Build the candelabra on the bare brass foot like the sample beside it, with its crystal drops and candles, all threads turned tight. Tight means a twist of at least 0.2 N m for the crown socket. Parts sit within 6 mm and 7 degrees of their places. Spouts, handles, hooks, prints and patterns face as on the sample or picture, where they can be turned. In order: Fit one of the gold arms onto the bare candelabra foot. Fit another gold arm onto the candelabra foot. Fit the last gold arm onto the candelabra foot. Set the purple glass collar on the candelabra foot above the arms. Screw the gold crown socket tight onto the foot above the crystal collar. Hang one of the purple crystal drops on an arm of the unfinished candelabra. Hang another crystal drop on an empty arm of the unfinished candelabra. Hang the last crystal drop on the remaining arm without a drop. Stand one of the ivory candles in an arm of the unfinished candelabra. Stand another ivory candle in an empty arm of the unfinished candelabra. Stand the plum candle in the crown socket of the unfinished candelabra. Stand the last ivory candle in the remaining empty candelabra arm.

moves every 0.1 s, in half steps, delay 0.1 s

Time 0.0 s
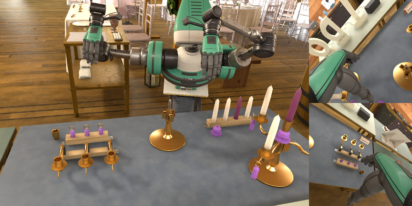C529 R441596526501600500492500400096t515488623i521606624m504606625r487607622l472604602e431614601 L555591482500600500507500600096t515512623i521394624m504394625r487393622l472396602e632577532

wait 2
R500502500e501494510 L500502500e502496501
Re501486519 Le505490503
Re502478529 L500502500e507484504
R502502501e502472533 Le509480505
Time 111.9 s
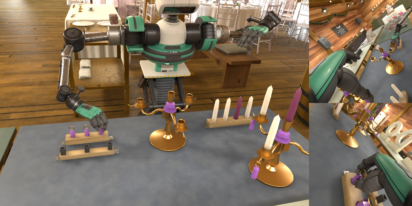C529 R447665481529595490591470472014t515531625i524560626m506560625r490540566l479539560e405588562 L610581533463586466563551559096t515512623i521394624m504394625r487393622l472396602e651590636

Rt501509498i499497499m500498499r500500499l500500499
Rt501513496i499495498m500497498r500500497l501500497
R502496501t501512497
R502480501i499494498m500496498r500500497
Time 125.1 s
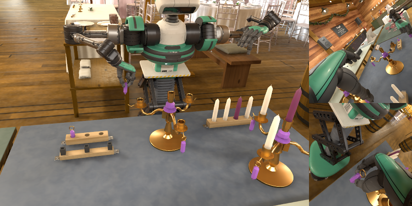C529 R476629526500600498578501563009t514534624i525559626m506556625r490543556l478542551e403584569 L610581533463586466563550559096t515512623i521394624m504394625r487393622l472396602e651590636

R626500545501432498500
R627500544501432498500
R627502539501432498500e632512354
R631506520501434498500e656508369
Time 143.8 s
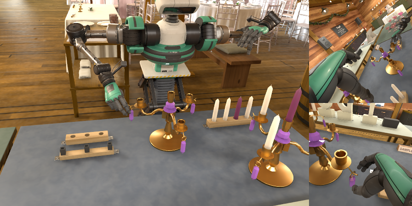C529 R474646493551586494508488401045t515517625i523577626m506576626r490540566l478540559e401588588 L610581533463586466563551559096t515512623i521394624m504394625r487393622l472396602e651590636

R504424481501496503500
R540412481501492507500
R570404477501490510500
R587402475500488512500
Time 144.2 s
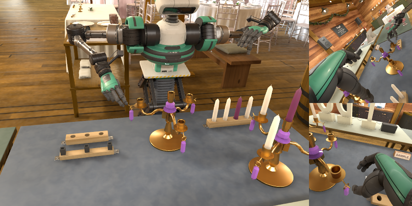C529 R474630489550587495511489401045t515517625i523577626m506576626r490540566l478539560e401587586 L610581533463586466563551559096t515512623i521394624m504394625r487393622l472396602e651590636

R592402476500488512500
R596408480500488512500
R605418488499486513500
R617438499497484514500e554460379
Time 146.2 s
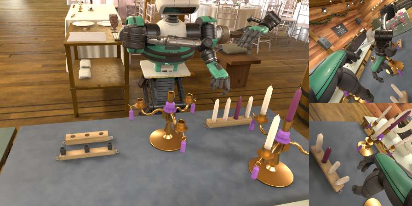C529 R585629515500600500564500423045t515517625i523577626m506577626r490540566l478539560e485570514 L610581533463586466563550559096t515512623i521394624m504394625r487393622l472396602e651590636

R501516503
hold
hold
R502516497t500504500i500496500m500497500
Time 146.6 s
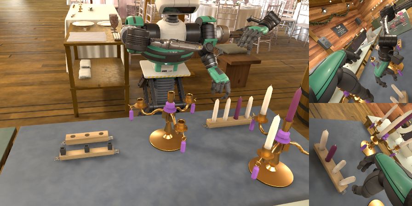C529 R586634516500600500565500424045t515517625i523577626m506577626r490540566l478539560e487571514 L610581533463586466563550559096t515512623i521394624m504394625r487393622l472396602e651590636

R505536496t500506500i500494500m500494500
R504552497i500494500
R501556498t500505500i500493500m500494500
R500552500t500505500i500493500m500494500e505522498
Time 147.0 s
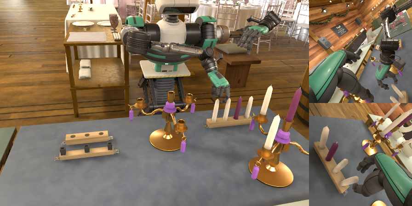C529 R586641515500600500565500424035t515521625i523571626m506572626r490540566l478539560e488575514 L610581533463586466563550559096t515512623i521394624m504394625r487393622l472396602e651590636

R500540500t500505500i500493500m500494500e507516499
R499522502t500505500i500493500m500494500e503508499
Rt500506500i500493500m500494500
R500500500t500506500i500493500m500494500
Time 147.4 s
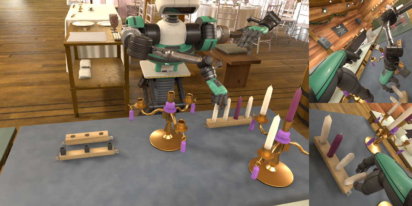C529 R586649515500600500565500424022t515527625i523563626m506564626r490540566l478539560e490579513 L610582533463586466563550559096t515512623i521394624m504394625r487393622l472396602e651590636

Rt500503499m500494499
Rt500503499i500496499m500498499
Rt501513496i499493497m500495497r500500499l501501499
Rt503524493i498490496m499492496r500500497l501500497
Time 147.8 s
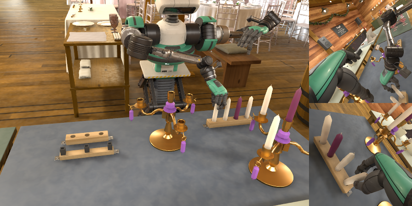C529 R586649515500600500565500424016t514528625i524558626m506559626r490540566l478539560e490579513 L610581533463586466563551559096t515512623i521394624m504394625r487393622l472396602e651590636

Rt504529489i497487494m499489494l501500497
Rr500500497l501500497
R500498500i497486495m500488495r500500497l501500497
R500494500t503526490
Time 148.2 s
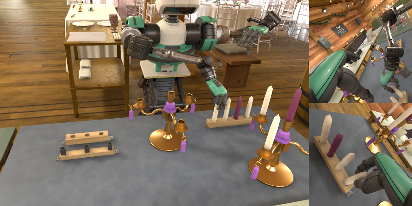C529 R586650515500600500565500424012t515532624i524558626m506560625r490540563l479539557e490579513 L610581533463586466563551559096t515512623i521394624m504394625r487393622l472396602e651590636

R500478500i497485494m499487494r500500497l500500498
R498458499
R498442499r500501497l500500498
R494428499e485460503
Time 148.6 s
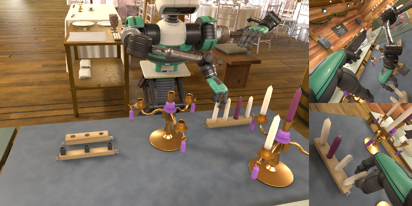C529 R586645515500600500565500424011t514532624i525557626m506560625r491540559l479539554e489577513 L610581533463586466563551559096t515512623i521394624m504394625r487393622l472396602e651590636

R482414495
R466398490t505525491r499501499l500501499
R452388487
R442382486500498500500e431448509
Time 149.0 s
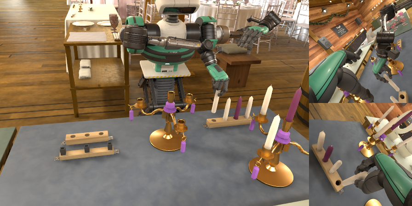C529 R583627514500600500565500424011t514532624i525556626m505560625r490541557l479539552e483569514 L610581533463586466563551559096t515512623i521394624m504394625r487393622l472396602e651590636

R438380484t505526490r500501499l500501499e428452515
R436380483498498499500e430458518
R426394481e423472519
R410406477e411480524
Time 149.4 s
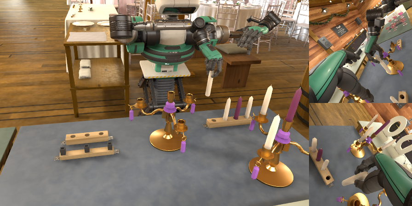C529 R570603511501600499566499425011t514532624i525556625m505559625r490542556l478541551e468559517 L610582533463586466563551559096t515512623i521394624m504394625r487393622l472396602e651590636

R389436472500498500500
R375466469
R370488466500496500500
R368498465e382538555
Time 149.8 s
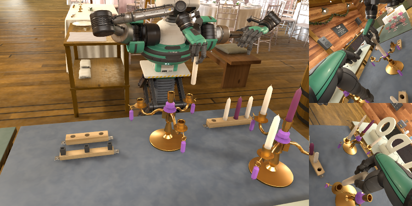C529 R548588506502600498567498426011t514532624i525556625m505559625r490542556l478541551e447559522 L610581533463586466563551559096t515512623i521394624m504394625r487393622l472396602e651590636

R368504465499498502500
R369504468497498501500
R369512468500496500500
R372518467500498500500
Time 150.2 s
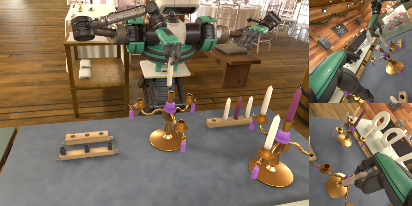C529 R520588499502600497569496427011t514532624i525556625m505559625r490542556l478541551e423569535 L610581533463586466563551559096t515512623i521394624m504394625r487393622l472396602e651590636

R384522470500498500500
R404526476500498500500
R442532486
R476536494
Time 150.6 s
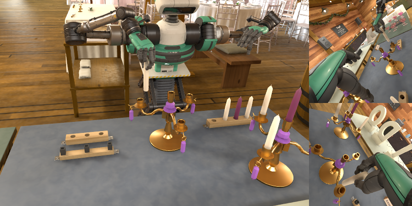C529 R495593492503600497570495429011t514532624i525556625m505559625r490542556l478541551e410578552 L610581533463586466563551559096t515512623i521394624m504394625r487393622l472396602e651590636

R497524498
hold
hold
hold
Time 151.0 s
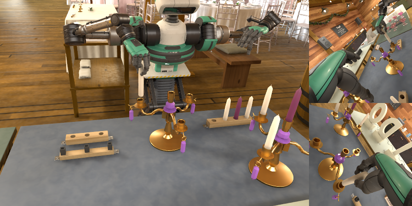C529 R492598491503600497570496429011t514532624i525556625m505559625r490542556l478541551e408580555 L610581533463586466563551559096t515512623i521394624m504394625r487393622l472396602e651590636

R499502502
R499506502
R498510503499500502500
R498510503
R498510503
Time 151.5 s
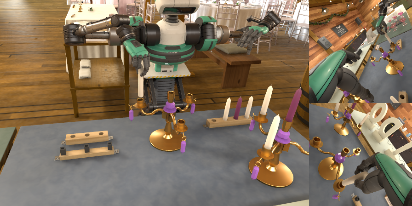C529 R492599492502600497570496429011t514532624i525556626m505559625r490542556l478541551e408580555 L610581533463586466563550559096t515512623i521394624m504394625r487393622l472396602e651590636

R499506502t506526490i496485494r500501500l500501500
R500506500
R500508500
R500510500
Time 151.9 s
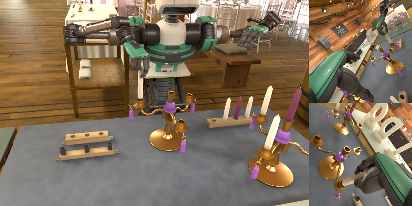C529 R492601492502600497570496429011t515532624i525557626m505559625r490543556l478542551e407581556 L610581533463586466563550559096t515512623i521394624m504394625r487393622l472396602e651590636

R500510500
R499510502
R499510502
R502510501
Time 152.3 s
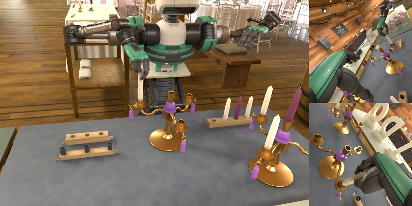C529 R491604492502600497570496429011t515532624i525557626m505559625r490543556l478542551e407581557 L610581533463586466563550559096t515512623i521394624m504394625r487393622l472396602e651590636

R502512501
R500516500
R498518499
R500518500
